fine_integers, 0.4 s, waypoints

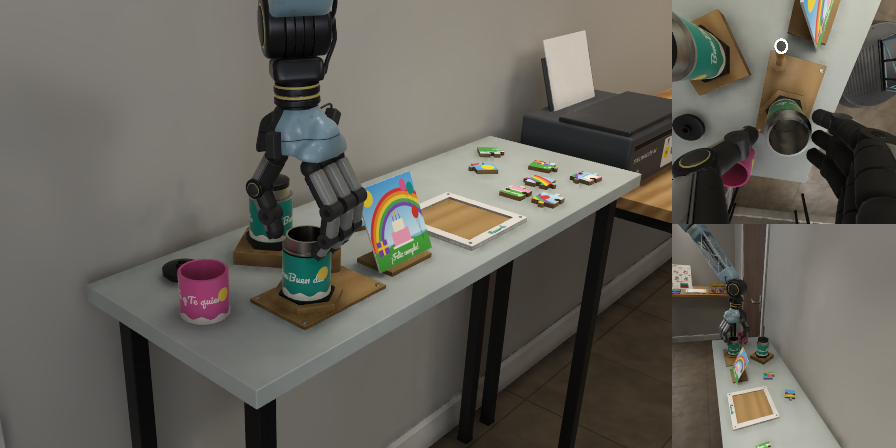R 659 -130 959, -5 2 -100, -92 40 5, 72, tips 0 -47 176, 30 45 177, 0 48 178, -30 45 178. Camera 481 843 1398, 12 -91 -40, -99 -14 2
65851,-12966,95916,17096,-26046,-705,7202,0,-4704,17570,3034,4478,17749,0,4828,17795,-3034,4492,17813

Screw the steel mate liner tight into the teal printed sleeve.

65308,-12842,95875,20652,-23403,-571,6979,0,-4794,17571,3034,4522,17753,0,4528,17795,-3034,4479,17842
